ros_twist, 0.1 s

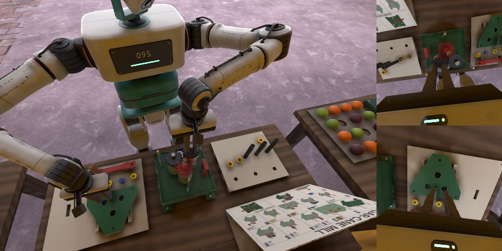R 436 -283 73, 0 0 -100, -10 -100 0, 28. L 425 72 231, -1 0 -100, -10 -99 0, 15. Base. Camera 688 -46 760, -54 22 -81, 35 94 2

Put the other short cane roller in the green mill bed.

right_twist: {linear: {x: 0.000, y: 0.000, z: 0.000}, angular: {x: 0.00, y: 0.00, z: 0.00}}
right_gripper: {position: 0.028}
left_twist: {linear: {x: 0.001, y: -0.002, z: -0.066}, angular: {x: 0.00, y: 0.00, z: 0.00}}
left_gripper: {position: 0.000}
cmd_vel: {linear: {x: 0.000, y: 0.000}, angular: {z: 0.00}}
